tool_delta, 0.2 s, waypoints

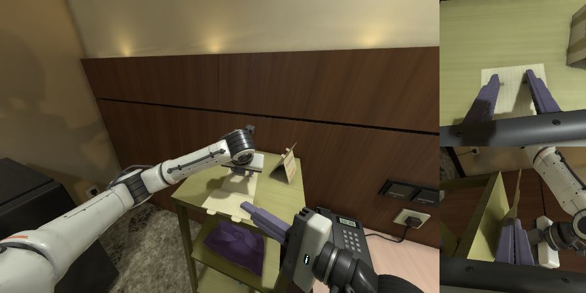R 68 316 262, -65 15 75, 9 -96 27, 0. L 92 367 477, 16 78 61, 96 1 -26, 49. Base. Camera 384, 0 47 88, 100 0 0

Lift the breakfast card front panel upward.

R491526505508500513499 L498500503500499500500 B500500500
